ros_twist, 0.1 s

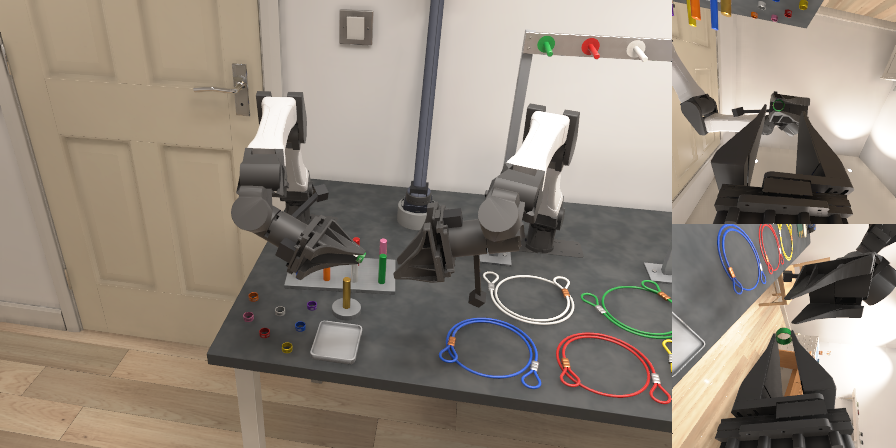R 502 -79 217, 15 91 -37, 4 37 93, 19. L 509 1 205, -1 -97 -25, 100 -2 4, 44. Camera 1351 49 797, -84 -16 -52, -19 98 0

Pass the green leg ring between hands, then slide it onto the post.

right_twist: {linear: {x: 0.010, y: 0.007, z: 0.024}, angular: {x: 0.11, y: -0.09, z: 0.01}}
right_gripper: {position: 0.015}
left_twist: {linear: {x: 0.000, y: -0.006, z: 0.009}, angular: {x: -0.05, y: -0.06, z: -0.07}}
left_gripper: {position: 0.044}
